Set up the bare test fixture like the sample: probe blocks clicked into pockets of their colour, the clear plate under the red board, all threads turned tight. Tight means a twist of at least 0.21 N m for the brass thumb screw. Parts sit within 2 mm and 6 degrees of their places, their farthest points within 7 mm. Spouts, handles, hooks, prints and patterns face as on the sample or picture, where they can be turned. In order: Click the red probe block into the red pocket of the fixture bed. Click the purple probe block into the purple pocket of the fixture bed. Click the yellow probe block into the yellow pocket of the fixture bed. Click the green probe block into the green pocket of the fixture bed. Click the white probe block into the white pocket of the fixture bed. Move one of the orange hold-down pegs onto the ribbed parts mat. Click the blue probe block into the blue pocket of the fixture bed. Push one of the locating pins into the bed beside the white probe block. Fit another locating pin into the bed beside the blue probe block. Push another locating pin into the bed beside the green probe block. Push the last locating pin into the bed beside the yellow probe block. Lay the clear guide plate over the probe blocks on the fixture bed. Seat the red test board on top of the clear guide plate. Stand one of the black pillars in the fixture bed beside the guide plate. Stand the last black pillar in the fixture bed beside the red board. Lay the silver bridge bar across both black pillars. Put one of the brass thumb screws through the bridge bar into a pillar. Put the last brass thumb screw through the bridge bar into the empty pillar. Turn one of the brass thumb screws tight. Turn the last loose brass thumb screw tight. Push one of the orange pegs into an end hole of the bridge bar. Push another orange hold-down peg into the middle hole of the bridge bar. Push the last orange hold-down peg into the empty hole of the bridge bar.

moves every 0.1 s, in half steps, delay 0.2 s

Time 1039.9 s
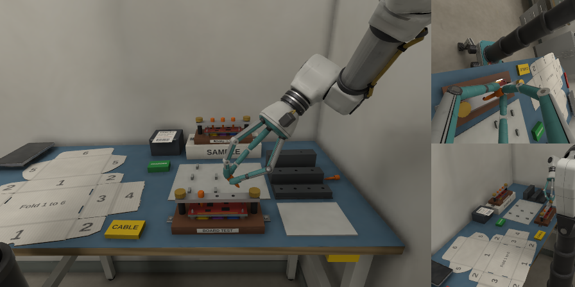C524 R506574370430569482442460571008t500486699i504502697m488507699e545471311

R487512506490522543500
R485512507490524543500
R485512505490524543500
R485512505492522542500
R487514504493520538500e483564547
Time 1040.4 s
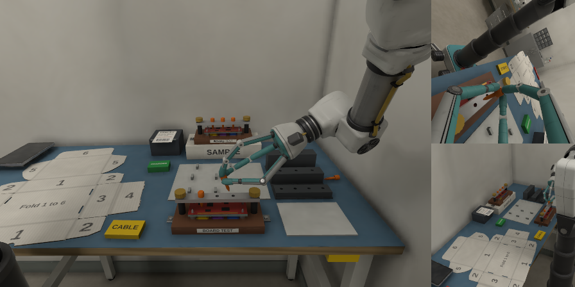C524 R503575372410543490468452582008t500486699i503502697m488507699e544478320

R489516503495516531500e482560545
R490516501496512522500
R491512498
hold
hold
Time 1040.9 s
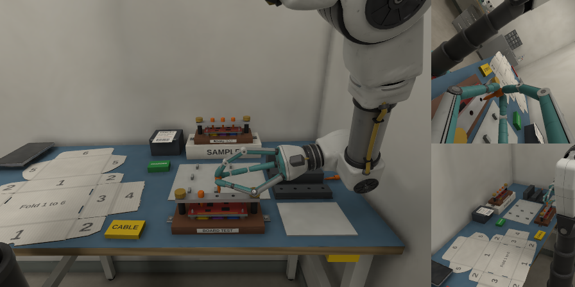C524 R500577374402518501492451587008t500486699i503502697m488507699e542489328

hold
hold
Rt500509497i500498500m509490496
R495496497499500498500
R495498497501500498500
R495500497
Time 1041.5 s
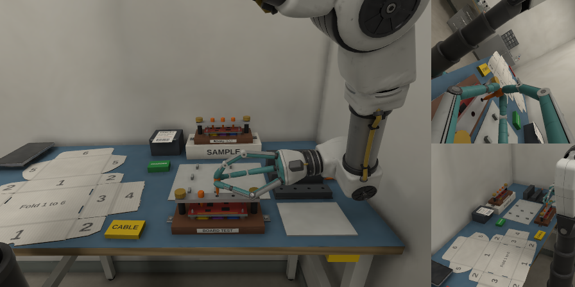C524 R500578374401516502494451587008t500486699i504502697m488507699e541490329

R495504497501500498500
R497506497t500508498i498500500
R498506499
R498504499
hold
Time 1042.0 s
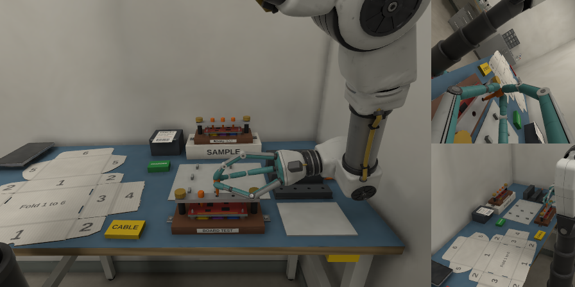C524 R499579374402518503493451587008t500486699i504501697m488507699e541490329

hold
hold
R497500497
R497502497
R497506497
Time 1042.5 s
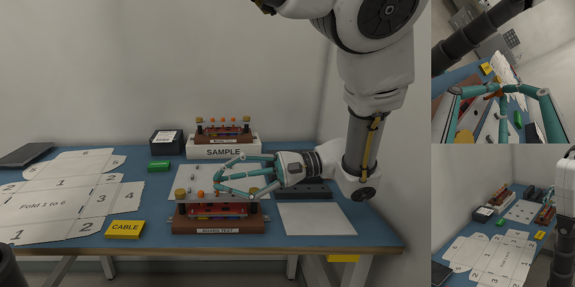C524 R499580374402518503493451587008t500487699i504502697m488507699e541491329

R497508497t500509497i497499498m510488495
R498508499i496498498m510487495
R498506499
hold
R497504497
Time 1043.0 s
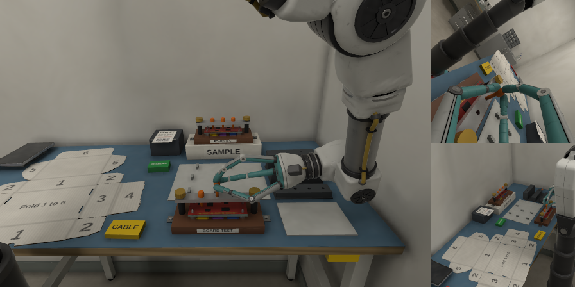C524 R499581374402518503493451587008t500487699i504503697m489508699e541492330

R497502497
hold
hold
Rt500504499i498499499m505493498
Rt500501500i500500501m500500501
Rt500499500i501500500m499500500
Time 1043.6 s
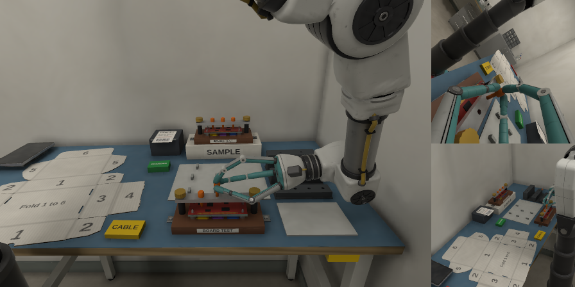C524 R499581374402518503494451587008t500487699i504502697m489508699e540492330

Rt500498500i501501500m498500500
Rt500498499i502501499m498500499
Rt500497500i502501500m497501500
Rt500495500i509505501m496501500
Ri509505502
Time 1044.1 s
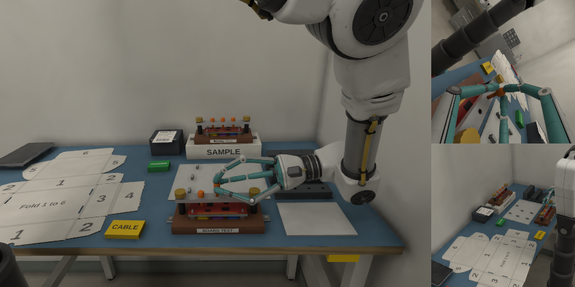C524 R500582374402518503493451587013t500485699i506504697m487509700e540493330

hold
Ri503502501
R499494498
R503488497501500496500
R506480498503500489500t500504500i496498500m505497499
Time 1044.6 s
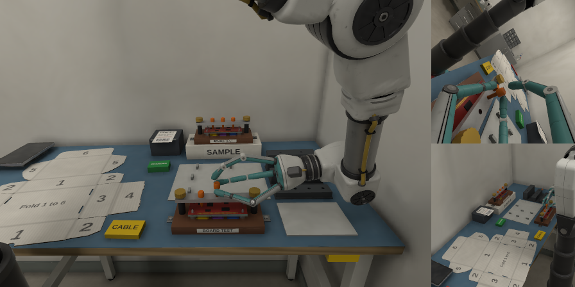C524 R499582374402518503493451587026t500480699i516509699m483510700e540493330

R506474498504498480500
R504472499508498470500i496497500m504497500
R498472499509496462500t500504500i496497500m503498500
R493474498510496455500i496498500m503498500
R489476499510494451500t500504500i496498500m504498500
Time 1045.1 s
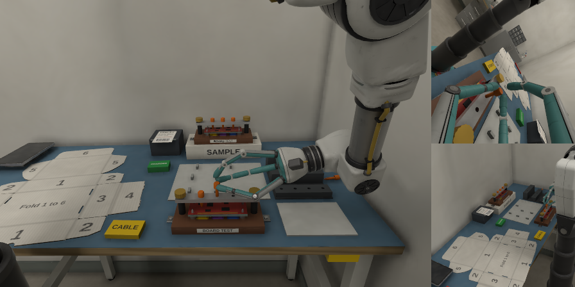C524 R501579374404527502488450586018t500484699i512507699m487508699e543486325

R489478497510494449500t500504500i496498500m504498500
R487478500510494449500i496498500m504498500
R487480500508492452500t500504500i496498500m504497500
R485482500508492452500t500504500i496498500m504498500
R485484500508492452500i497498500m504498500
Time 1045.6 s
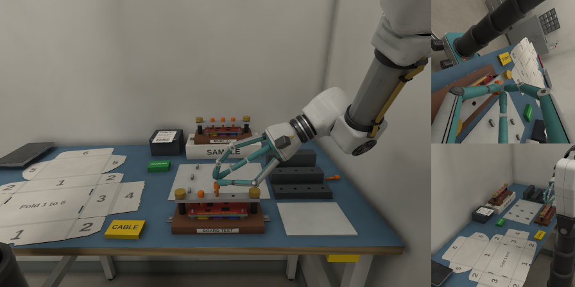C524 R500577374418557502468452582005t500490699i506504699m493505699e545472310

R485486500508490450500t500504501m504498500
R485486498506490450500t500504500
R485488498506488450500t500501500i498499499m502499499
R484490501506488450500t500505498i491495497m508495497
R485492500504488451500
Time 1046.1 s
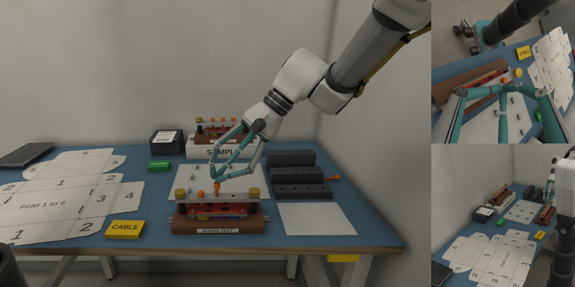C524 R500576374442582501448462577000t500494700i505503700m495503701e544465300

R484494501504488451500m508495497
R483494499502488451500
R485496500502488451500
R487500500501490454500
R490502501501492462500
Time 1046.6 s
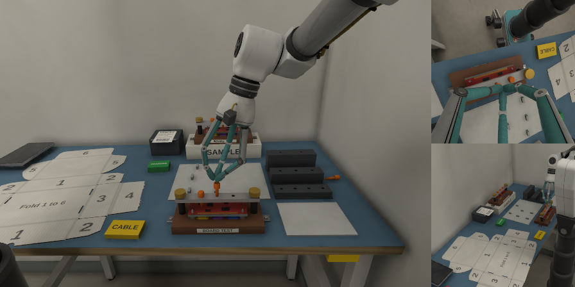C524 R499576374473596500432481571000t500494700i504502700m495502700e544464300

R492504500502494470500
R494506500501496481500t500505498i493496497
R496510499
R498514499
R497520497
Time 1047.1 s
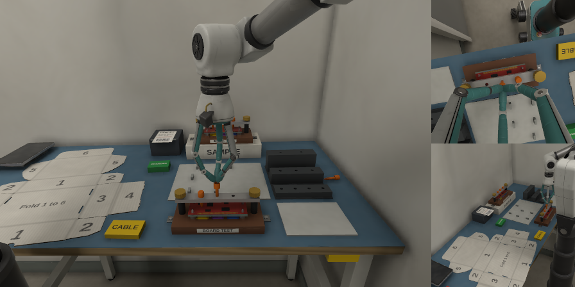C524 R499577374498600500425499567000t500494700i504502700m495502700e545467308

R497524497m507496497
R497530497
R499532496i493496497
R499532498
R499530496
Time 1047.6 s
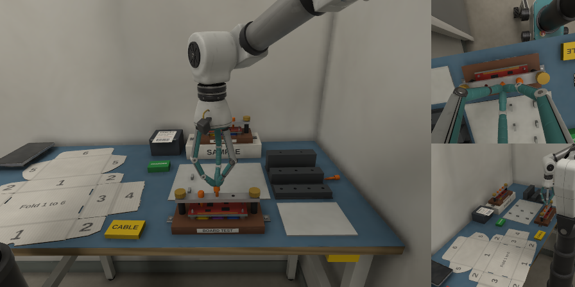C524 R499581374500600500425500566000t500494700i504502700m495502700e545468311

R499530496
R497528497
R499528496t500507498i491495497m509496497
R499528496t500509497i490495497m510495497
Rm511495497
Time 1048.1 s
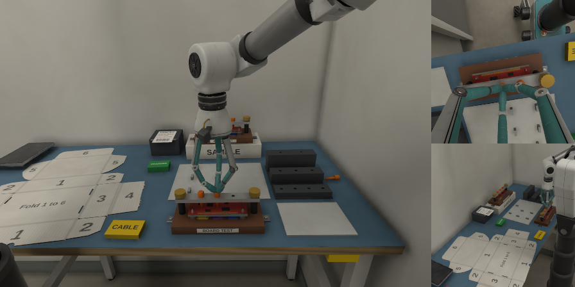C524 R499585375500600500425500566000t500492700i504501699m495501699e545470312

R499526496
R499520496i489496497
R499508496t500508498i491497498m510497498
R499492496t500503498i497500499m503500499
R499478496t500497500i505504501m496504501
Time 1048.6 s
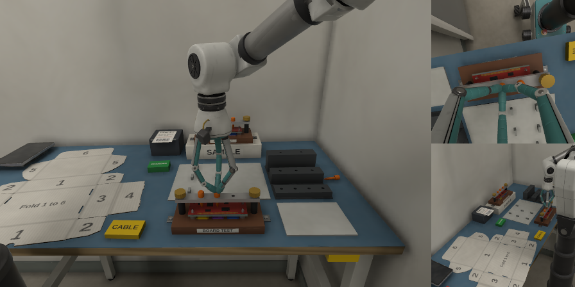C524 R499585375501600501425500566000t500492699i504500698m495501698e545470312

R498470499t500489500i512508500m489508500
R496468499t500487500i513508500m488508500
Rt500491500
hold
R498494499
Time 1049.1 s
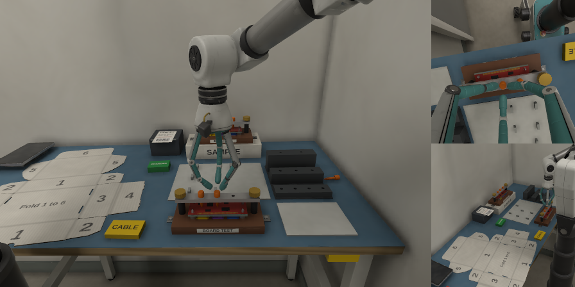C524 R499581374500600500425500566024t500481699i516509699m484509699e545469311

hold
hold
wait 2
R512498505499496498500t500501500i498499500m502499500
R529498512501492496500t500506499i493496498m507496498
R556498525502488491500t500501500i499499500m501499500
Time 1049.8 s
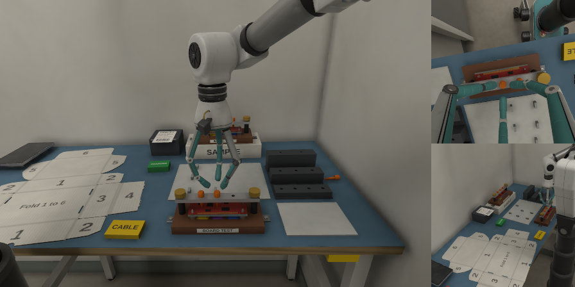C524 R499580374500600500425500566028t500480699i518510699m482510699e545468310

R579500535500484487500
R601500543500480485500
R612500548500478485500i501501501
R620502552502480485500
R622502551502480485500
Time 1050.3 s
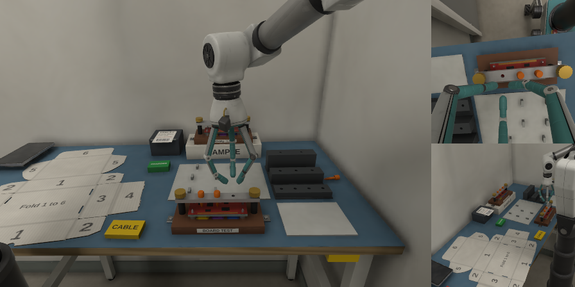C524 R511581380506600500420505560024t500481699i516509699m484509699e545468310

R622504551499480484500
R622506551499480484500
R621510554499482484500
R621512554500482485500
R622514551500482485500e500512542
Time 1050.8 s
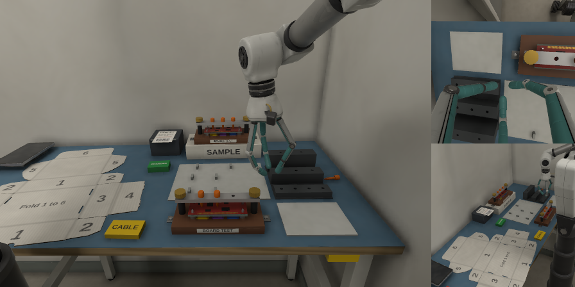C524 R537582391516599501413513547025t500481699i517510700m484509699e545469313

R620516552500482485500e499510546
R620520552499482484500e495516554
R618526552497482484500
R617532548497482482500
R614538547497480482500
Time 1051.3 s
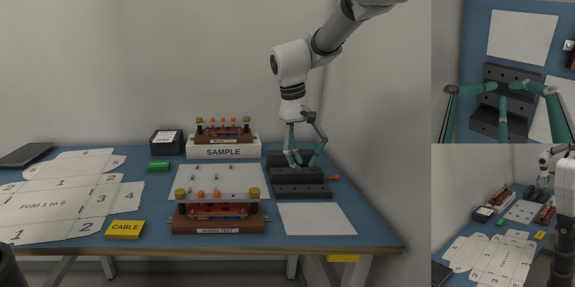C524 R563585402524597503409522536025t500481699i517510700m484509699e545472321

R608542545497480482500
R596544540495482485500
R574540532496486487500
R553530524499488490500
R531518512
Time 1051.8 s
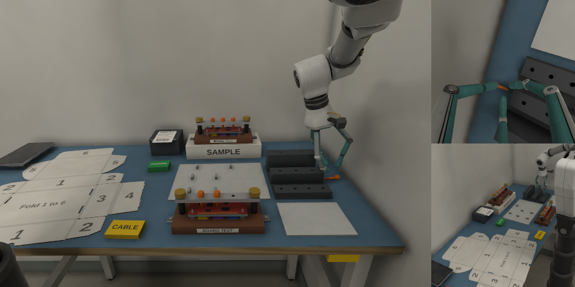C524 R587594412534594503408533522025t500481699i517510700m484509699e542478335

R513506502501496496500
hold
hold
hold
hold
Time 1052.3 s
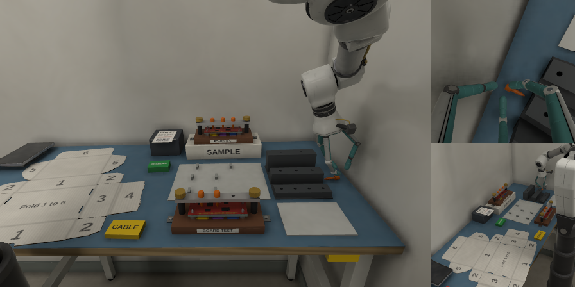C524 R595598415538592504409537517025t500481699i517510700m484509699e541482340

hold
hold
R497494497
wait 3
R498502499
R498510499
R500518500
R500524500
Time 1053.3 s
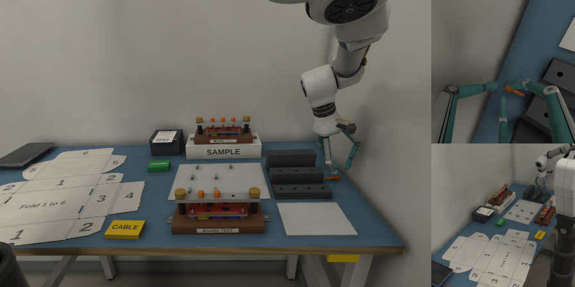C524 R595598415538592504409537517025t500481699i517510700m484509699e541482340

R500524500
R500524500
R499518498
R499512498
hold
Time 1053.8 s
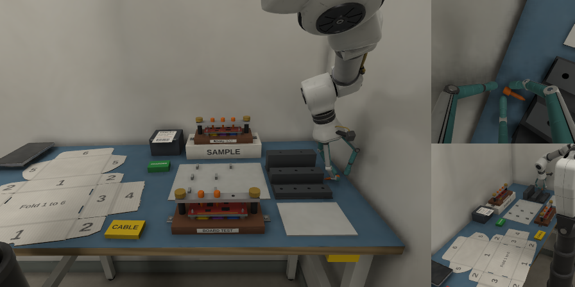C524 R596604415538592504409537517025t500481699i517510700m484509699e539485343

hold
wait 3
Rt500504500i496498500m503498500
hold
Rt500504500i496498500m504498500
Rt500504500i496498500m504498500
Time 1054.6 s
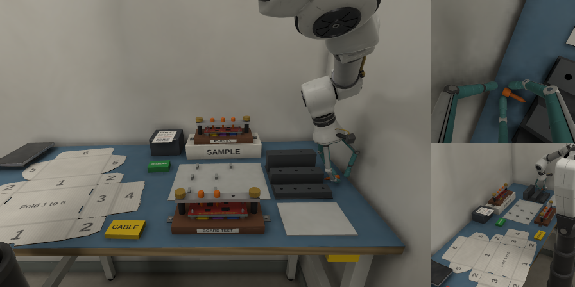C524 R596605415538592504409537517023t500482699i516509699m484509699e539487344

Rt500501500i497499499m502499499
Rt500504498i492496497m507497497
Rt500507497i488494495m512494495
hold
Ri489496496
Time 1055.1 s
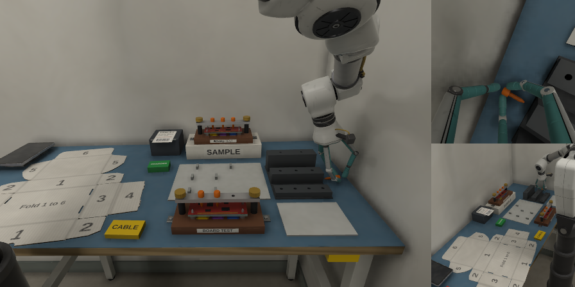C524 R596605415538592504409537517014t500487699i512506699m487506699e538487344

hold
R497490497
R497480497
R493462498500498500500
R489446497500496500500m511497496
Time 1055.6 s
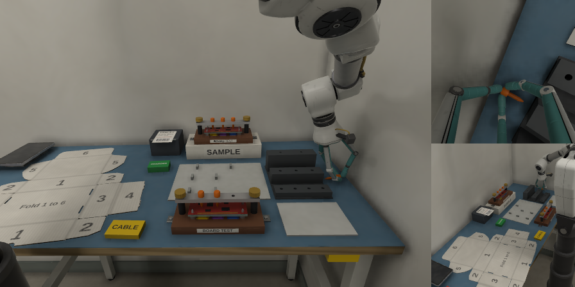C524 R596605415538592504409537517010t500492697i511504698m487504698e539487344

R474436497500490500500
R452436494499484502500
R420444491499474504500
R392458487497464505500i488497496
R371472487499460504500m511498497
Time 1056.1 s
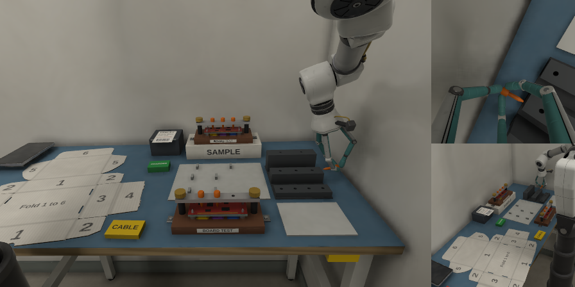C524 R592595415537593507408537511010t500492697i512504698m487504698e541481338

R358484486499458504500
R354492486499458502500
R354498486499460502500m512498496e504486480
R353504484501460502500
R354508486501460502500
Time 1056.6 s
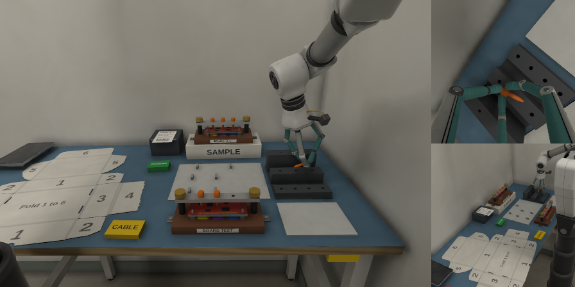C524 R565591414532593516407535485010t500492697i511504698m487504698e544475327

R353516484500458500500
R357522484502458499500
R368528485502460499500
R388534488502462499500
R416534490502470499500
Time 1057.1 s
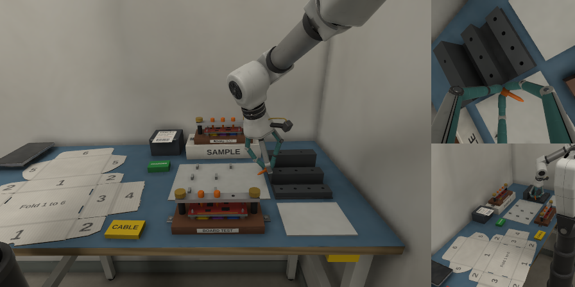C524 R536594412527593525416535459010t500492697i511504698m487505698e544475326

R448530493
R472526496500490500500
R484524496
R493522498
R495518497i488498496
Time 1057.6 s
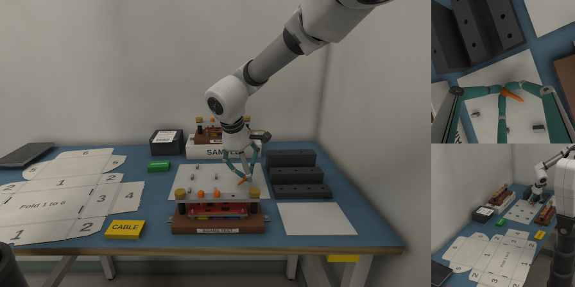C524 R522601411523593530424536446009t500492697i511504698m487505698e543478329

R497512497
hold
hold
Ri488497496
hold
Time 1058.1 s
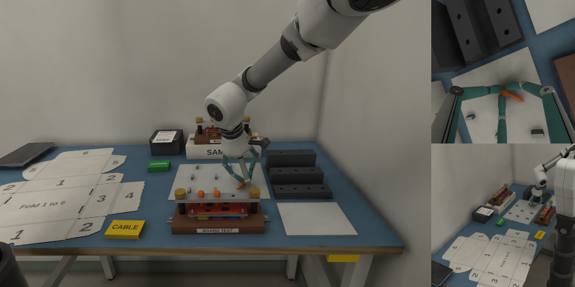C524 R522604411523593530424536446009t500492697i511504698m487505698e543480331

Rt500501499
hold
Rt500501500
R498498501
Ri488498496
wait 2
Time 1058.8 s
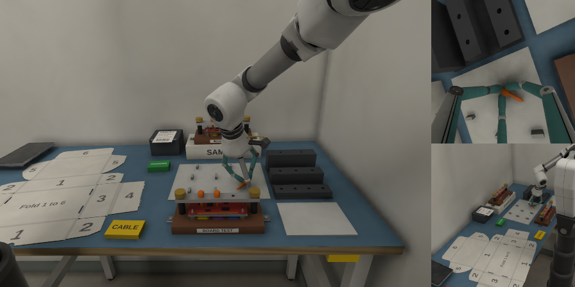C524 R522604411523593530424536446010t500492697i511504698m487505698e543480331

hold
Ri494499498m506499498
Rt500499500i500500501m500500501
Ri501501500m499500500
Rt500498500i501501500m499501500
Rt500497500i501501499m499501499
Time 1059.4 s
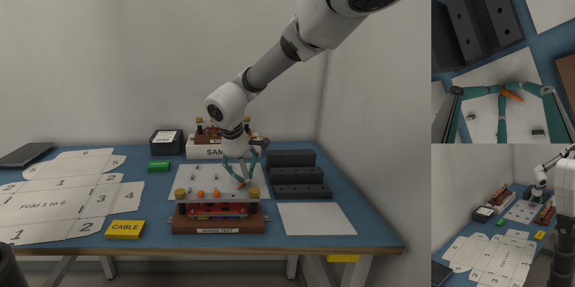C524 R522604411523593530424536446012t500491697i513505699m486505699e543480331

Rt500497500i502501499m498502499
Rt500497500i502501500m498502500
Rt500496501i503502501
Rt500495502i502503501m499502501
Rt500495502m499502501
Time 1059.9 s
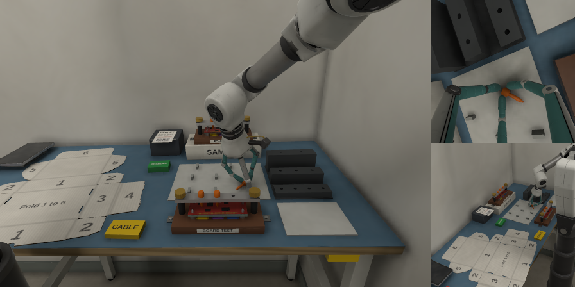C524 R522604411523593530424536446018t500487697i515506698m484507698e543480331

Rt500496501i501502500
hold
Rm500501500
hold
R499496498
R497490497
R497484497499504502500t500499500i501501500m499500500
R498476499497510509500
